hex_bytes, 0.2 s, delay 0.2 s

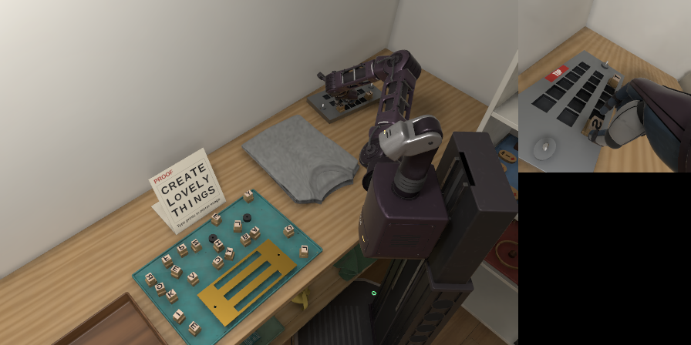R 322 1184 1357, -10 97 21, 85 -3 52, 17, tips 13 18 105, 13 58 106, 5 37 54, -9 35 48, -18 35 43. Base. Camera 1246, 0 76 65, 100 -1 0

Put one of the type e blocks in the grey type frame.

7F86CC7BB83C7EE6CBBC08008008008008008008007FB8108017F983580B7E5828800800800
